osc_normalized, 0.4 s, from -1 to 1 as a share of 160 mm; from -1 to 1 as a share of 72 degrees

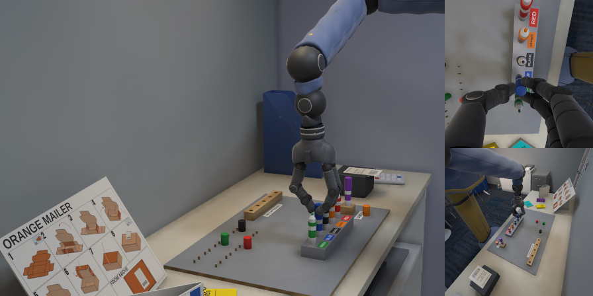R 612 -250 122, -7 1 -100, -95 30 7, 5, tips 0 -15 175, 15 14 177, -15 12 176. Base. Camera 586 1161 603, 18 -96 -23, -98 -18 -3

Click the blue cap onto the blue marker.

[0.007, -0.003, 0.138, 0.000, 0.000, 0.000, 1.00, 0.000, 0.000, 0.000, 0.000, 0.000, 0.000, 0.000, 0.000, 0.000, 0.000, 0.000, 0.000]
